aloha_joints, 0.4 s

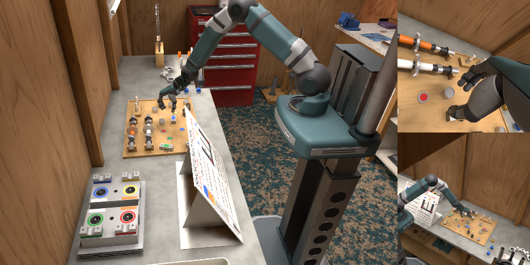R joints 37 49 101 -7 0, 555 -349 119, 0 0 -100, 80 -60 0, 40, tips 15 19 124, 24 75 125, 7 74 125. Torso joints 759. Base. Camera 533 873 846, -8 -81 -58, -100 9 2
[0.639, 0.859, 1.755, -0.117, 0.007, 0.42, 0.015, 0.019, 0.124, 0.024, 0.075, 0.125, 0.007, 0.074, 0.125, 0.759, 0.000, 0.000, 0.000]

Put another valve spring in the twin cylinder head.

[0.830, 0.915, 1.723, -0.143, 0.002, 0.42, 0.015, 0.019, 0.124, 0.024, 0.075, 0.125, 0.007, 0.074, 0.125, 0.759, 0.000, 0.000, 0.001]
